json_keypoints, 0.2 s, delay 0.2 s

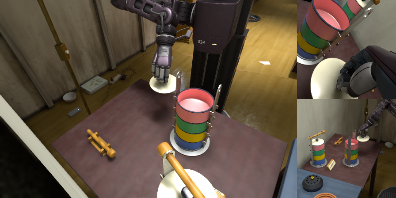R 459 -40 196, -1 -6 -100, 93 37 -3, 15, tips 12 25 104, 17 51 106, 3 54 105, -10 46 102, -23 48 92. Base. Camera 915 219 564, -59 -45 -67, -55 83 -7
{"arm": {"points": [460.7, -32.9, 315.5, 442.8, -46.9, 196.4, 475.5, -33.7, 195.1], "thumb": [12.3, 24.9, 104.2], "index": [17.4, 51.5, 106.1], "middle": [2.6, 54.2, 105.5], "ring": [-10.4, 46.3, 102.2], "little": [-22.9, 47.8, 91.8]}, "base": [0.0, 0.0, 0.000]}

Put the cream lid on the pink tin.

{"arm": {"points": [411.3, 33.3, 363.7, 400.6, 25.6, 244.0, 419.9, 32.8, 243.6], "thumb": [14.2, 41.3, 99.0], "index": [16.7, 39.3, 102.0], "middle": [3.3, 47.8, 102.9], "ring": [-10.4, 46.6, 102.2], "little": [-23.0, 47.8, 91.8]}}
